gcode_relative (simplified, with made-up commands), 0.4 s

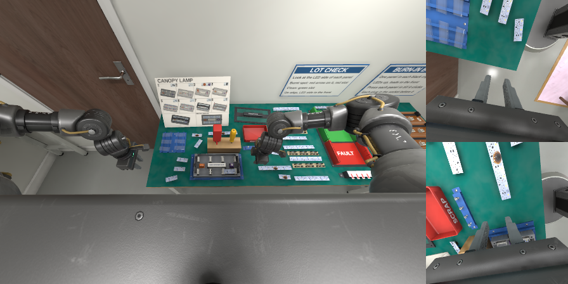R 401 -227 83, 8 0 -100, -99 6 -8, 36. L 352 349 143, 1 0 -100, -100 0 -1, 28. Base. Camera 115 0 782, 48 0 -88, 0 -100 0

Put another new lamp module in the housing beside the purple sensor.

T1 G91 G1 X33.5 Y-85.2 Z1.2 A-0.3 B-2.6 C-1.9 S36.1
